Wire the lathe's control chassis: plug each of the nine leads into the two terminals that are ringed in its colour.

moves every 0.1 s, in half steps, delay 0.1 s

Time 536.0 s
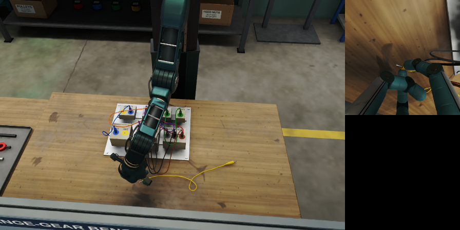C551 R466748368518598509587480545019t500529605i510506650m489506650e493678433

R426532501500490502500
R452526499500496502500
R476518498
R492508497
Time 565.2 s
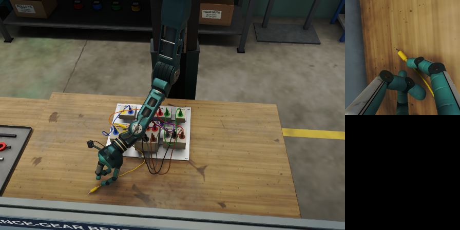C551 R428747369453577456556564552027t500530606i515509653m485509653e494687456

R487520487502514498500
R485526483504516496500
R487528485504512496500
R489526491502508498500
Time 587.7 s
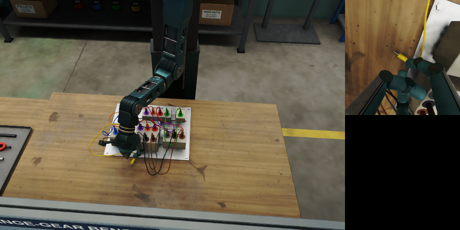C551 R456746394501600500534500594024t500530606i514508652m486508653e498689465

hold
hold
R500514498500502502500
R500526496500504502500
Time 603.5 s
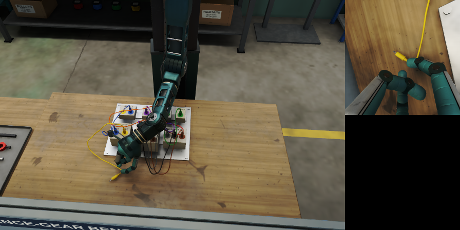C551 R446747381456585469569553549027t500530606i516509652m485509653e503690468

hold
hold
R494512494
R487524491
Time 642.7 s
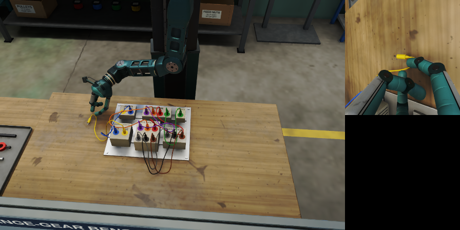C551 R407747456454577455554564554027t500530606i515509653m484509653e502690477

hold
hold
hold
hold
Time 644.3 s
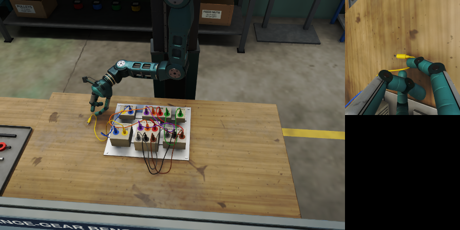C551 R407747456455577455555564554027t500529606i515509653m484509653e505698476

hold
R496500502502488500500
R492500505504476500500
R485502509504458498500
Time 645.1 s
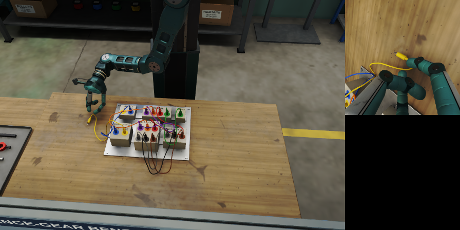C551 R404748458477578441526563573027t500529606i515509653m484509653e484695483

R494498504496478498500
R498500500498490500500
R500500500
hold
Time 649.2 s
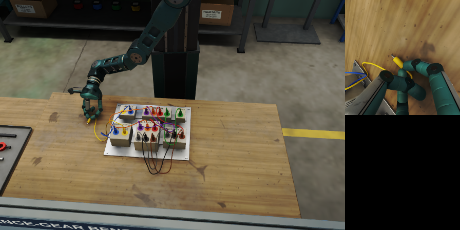C551 R401756454487577437515564575016t500530606i509505648m492505648e465687488

R500476500
R500462500t500500499m507496496
R502462500
R502476500i495497497m508496495
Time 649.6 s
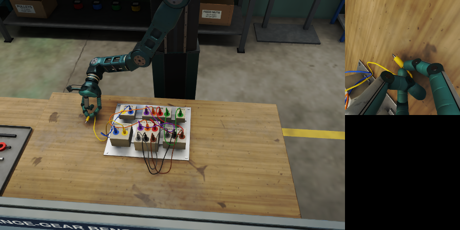C551 R401750453487577437516564575016t500530606i510506649m492504648e469689486

hold
Rm508496495
Rt500500501
hold
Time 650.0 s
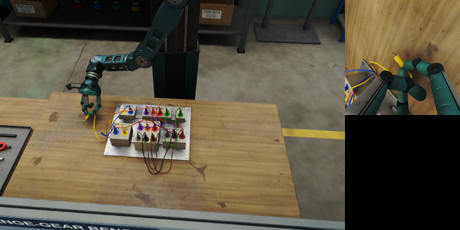C551 R402748453487577437516564575016t500530605i510506649m494504647e470690486

hold
R502494500
R500482500e498482500
R500468500e496464500
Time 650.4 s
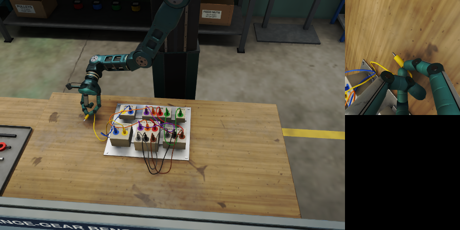C551 R402748453487577437516564575016t500530606i510506649m494504647e471690486

R498462500e496456500
R500468500e498466500
R502482500e498480500
Re500494500
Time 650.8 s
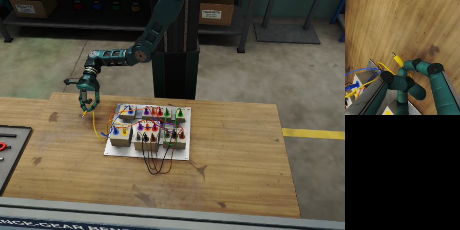C551 R401740453487577437516564575016t500530606i510506649m494504647e470682486

hold
hold
hold
R500490500502498504500
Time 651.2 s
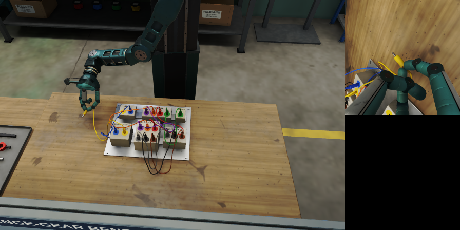C551 R402740453487577437516564575016t500530606i510506649m494504647e470682486

R502480500505496510500
R510474499514486529500
R518474497523478549500
R524476496526472560500
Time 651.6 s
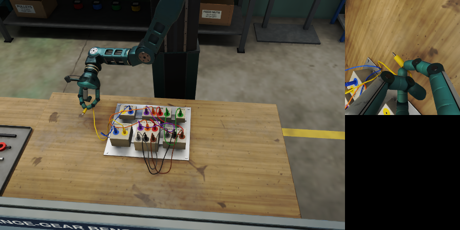C551 R403736454480579442501560580016t500530606i510506649m494504647e474683485

R528482498526468564500
R528486500527464566500
R524488500525462566500
R522490500522458565500
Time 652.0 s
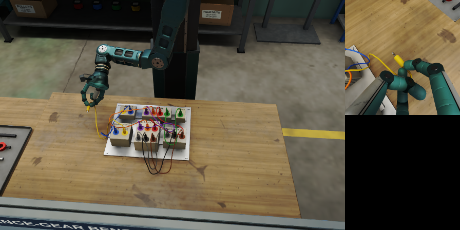C551 R407733453456574449458534584016t500530606i510506649m494504647e487688481

R522492500522456565500
R520494501520456565500
R520494501518454563500
R520494501518450561500
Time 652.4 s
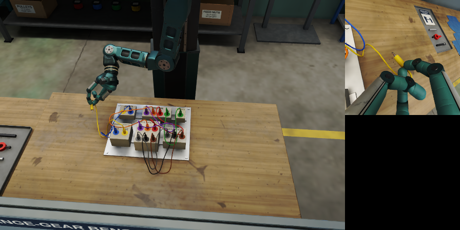C551 R412731454441557442427494568016t500530606i510506649m494504647e495689479

R518494501516448559500
R516494503516448559500
R512494505514448559500
R512496503514444557500
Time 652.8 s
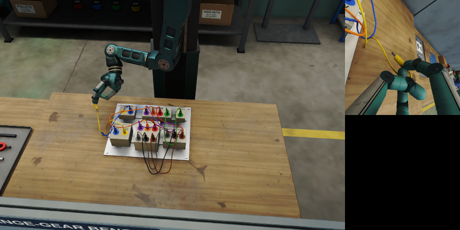C551 R416729454445539426419454536016t500530606i510506649m494504647e495689480

R512496503514442555500
R514496503512440553500
R516496501510436551500
R518494501509434547500
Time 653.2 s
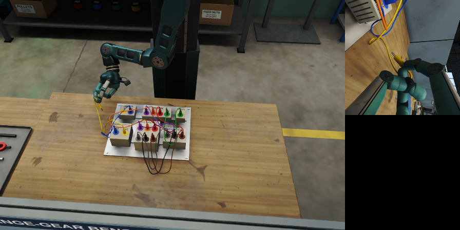C551 R419728454467528410437422499016t500530606i510506649m494504647e489688482

R518494499507434544500
R518494499507432542500
R520494499505430542500
R520494501505428540500
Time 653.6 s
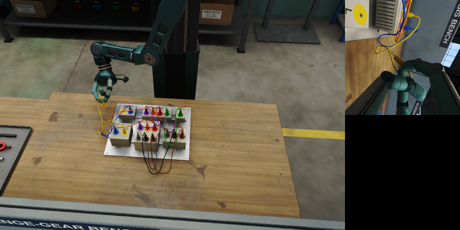C551 R424727454505527404472408472016t500530606i510506649m494504647e480685484

R518494501505428538500
R518494499504428536500
R520494499502426532500
R524494498502424530500
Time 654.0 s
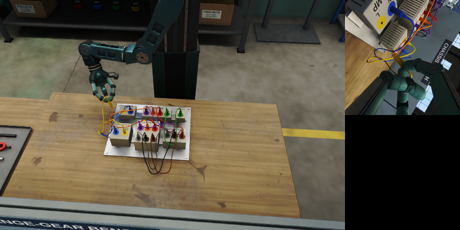C551 R429726454544536418514407466016t500530606i510506649m494504647e471682483

R526496496504424528500
R528500494504424526500
R526504496502430524500
R528522498501452514500
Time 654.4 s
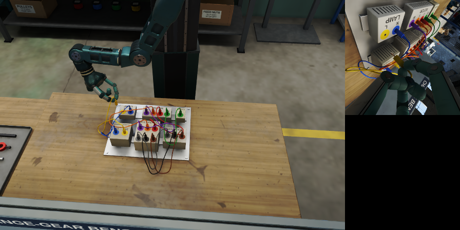C551 R435726455573549452547414482016t500530606i510506649m494504647e468681478

R528540502500478502500
R520542503
R508532503
R500518502
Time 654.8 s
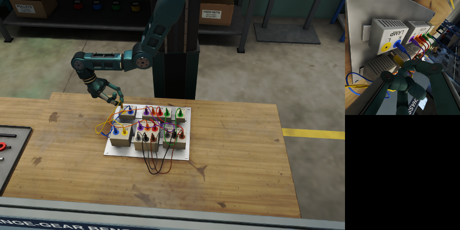C551 R440733455578552464552415490016t500530606i510506649m494504647e470682475

hold
R500500498
hold
hold
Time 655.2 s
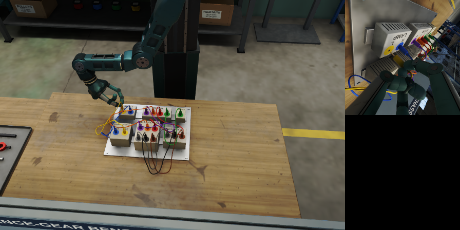C551 R440735455578552464552415490016t500530606i510506649m494504647e470682475

R500502500500500496500
R500504498497500492500
R498506498
R500508500
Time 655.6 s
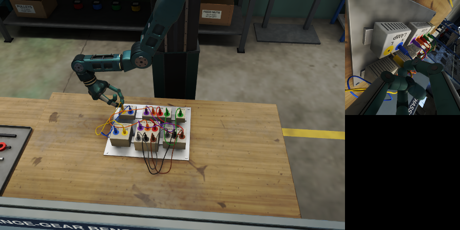C551 R440735455579549463549413491016t500530606i510506649m494504647e468681475

R500510500
R502510500
R500508500
R500508500
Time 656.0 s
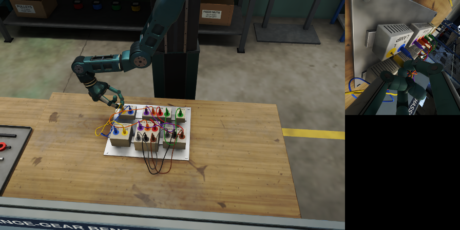C551 R440737455579548463549413491016t500530606i510506649m494504647e467681475

hold
hold
hold
R500510500
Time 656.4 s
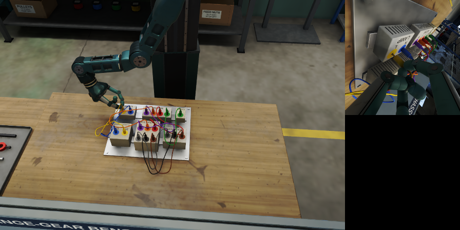C551 R440738455579548463549413491016t500530606i510506649m494504647e467681475

R502516500
R502520500
R502522500t500499499
R502520500
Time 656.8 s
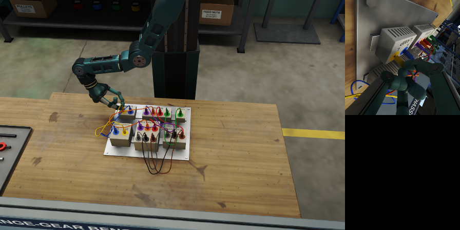C551 R440740455579548463549413491016t500530606i511506649m494504647e466680475

R500512498t500500501
hold
hold
R504502498
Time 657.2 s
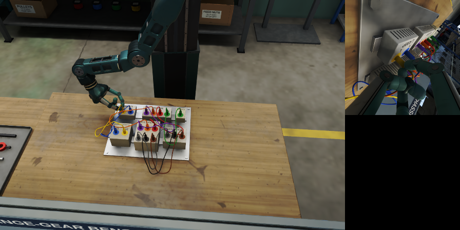C551 R439741455580548463548413491017t500529607i511506649m493504647e465680475

R504494498
R504494498
Rt500500498
hold
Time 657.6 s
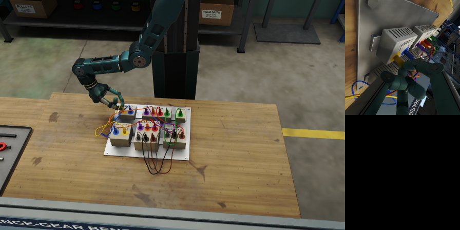C551 R440740455579549463549413490015t500530607i510506649m494503647e467681475

hold
Ri509505498m488507502
Rt500500501m489506501
Rt500500502m489506501
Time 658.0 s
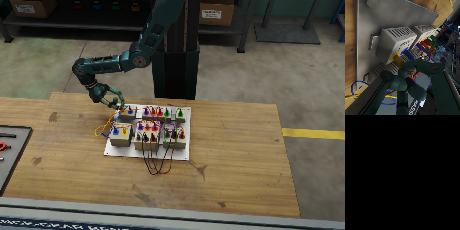C551 R440740455579548463549413491020t500530605i513507647m490506647e467681475

Ri504502502m494504503
Ri497498503m499500504
Ri494496502m503498503
Rt500500498i495497502m503498502
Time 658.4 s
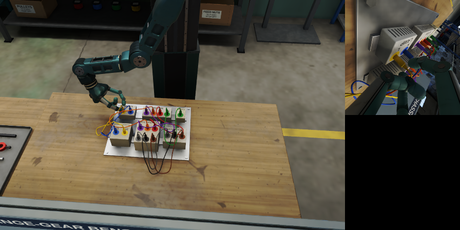C551 R440740455579549463549413491029t500529607i517510649m483510651e467681475

Ri498499503
hold
hold
R486494507t500500501
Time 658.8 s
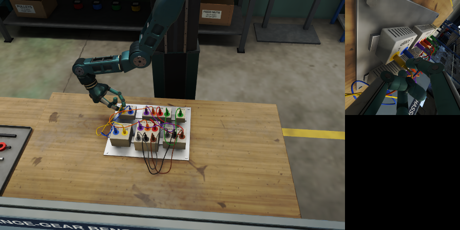C551 R440740455579549463549413491025t500530605i514508652m486508652e467681475

R473488514
R454476525t500500501
R442464530500500502500t500500501
R443450522497506510500
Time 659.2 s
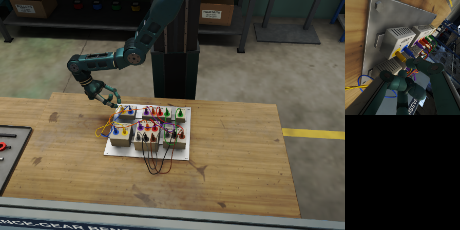C551 R433736458579549463549413491025t500530606i514508652m486508652e462678476

R455442511493512519500
R452440505490518525500
R446446502490518527500
R450460501492514523500
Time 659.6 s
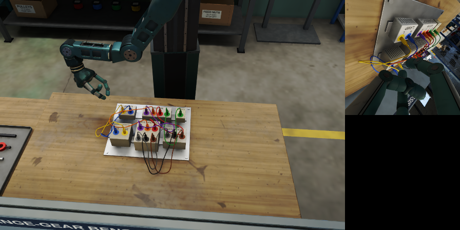C551 R421725460568557453560421490025t500530607i514508652m486508652e459676479

R462476501495508512500
R478488500498504504500
hold
R502500500500500500500
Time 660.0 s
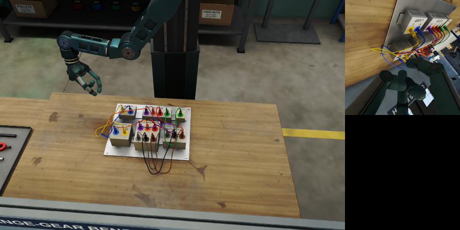C551 R414720460560561448566426489025t500530607i514508652m486508652e457675481

hold
Rt500499501m500500501
Rt500491517i508505504m492505504
Rt500465540i527516507m473516507
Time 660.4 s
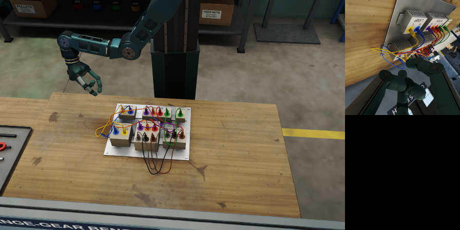C551 R415720460560561448566426489025t500529608i514508652m485508653e457675481

Rt500423547i546527503m454527503
Rt500406528i549528496m452528496
Rt500430507i534520493m466520493
Rt500459494
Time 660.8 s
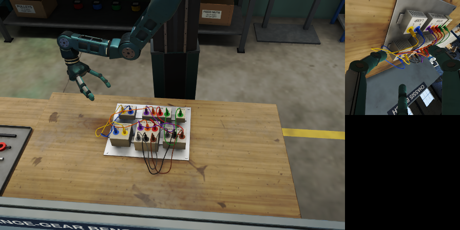C551 R415720460560561448566426489118t500442658i562536656m438536657e457675481

hold
hold
hold
hold
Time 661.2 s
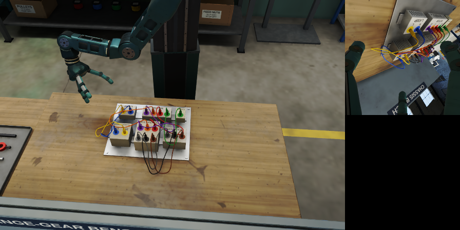C551 R415720460560561448566426489148t500416653i573542653m427542653e457675481

hold
hold
hold
hold
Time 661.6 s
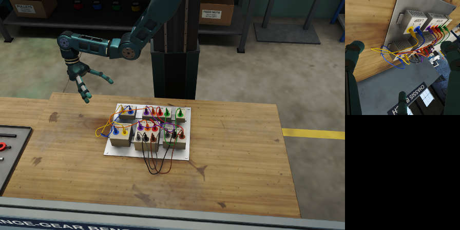C551 R415720460560561448566426489148t500416652i573542652m427542653e457675481

hold
hold
hold
hold
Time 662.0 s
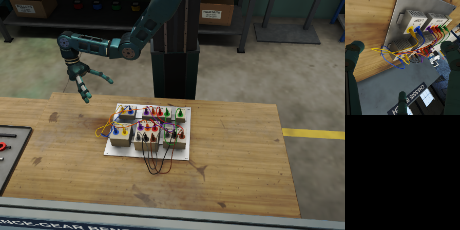C551 R415720460560561448566426489148t500416652i573542652m427542653e457675481

done
